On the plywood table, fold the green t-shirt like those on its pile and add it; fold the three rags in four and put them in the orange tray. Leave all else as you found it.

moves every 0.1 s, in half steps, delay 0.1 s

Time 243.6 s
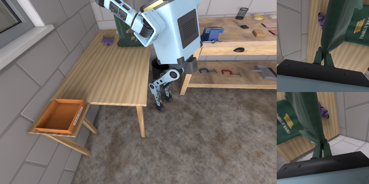C551 R448575618453588508413452514008e547555611 L439575561452588508587548486009e440542485

R454502520501498508500 L462502517501500508500
R454500520502498510500 L460502518500500511500
R454500520500498511500 L460502518500498511500
R454502520501498513500 L462502519501498513500
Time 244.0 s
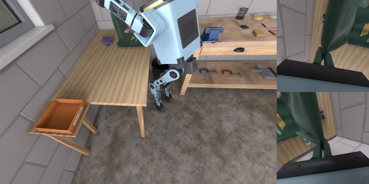C551 R439576622448585508416447513008e539556605 L430576564448585508584553487009e440543487

R457504521502498514500 L462504519502498514500
R461506520503498516500 L466508517503498516500
R473516514503498516500 L478516514502498514500
R489524509503498512500 L492526508501498513500
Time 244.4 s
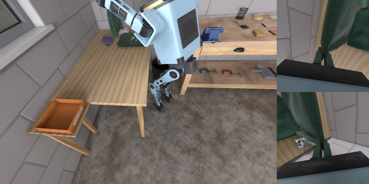C551 R430577626440579507421439510008e532559599 L422577568440579508579561490009e440544490

R503534507501500508500 L505534502501498508500
R510540502 L513540499
R516544497 L516544497
R522542495 L520542496
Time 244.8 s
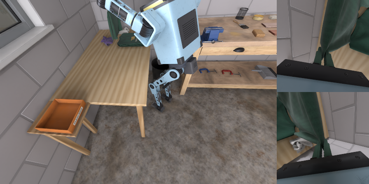C551 R429584627435575508425434509008e537564607 L423584569435575508575566491009e439547491

R528538494499500498500 L527538492499500498500
R533534490 L533532490
R536530487 L536530487e500500500
R536530487 L537528484499500498500
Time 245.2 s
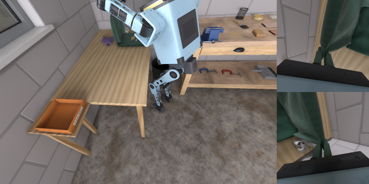C551 R435592626436576508425435509008e545568615 L428592568435576508575565491009e438549492

R536528487499500498500 L537528484
R536528487 L536528487
R536530488 L534530487
R535530491 L535530489499500498500
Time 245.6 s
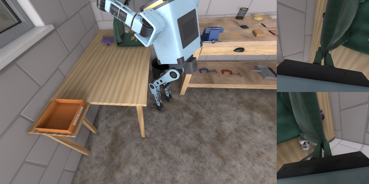C551 R442598622436577508424436509008e554571621 L436598565436576508576565491009e438550492

R535530489499500498500 L535532489
R535532489 L536530488
R535532489 L535532489
R535532491 L535532491499500498500
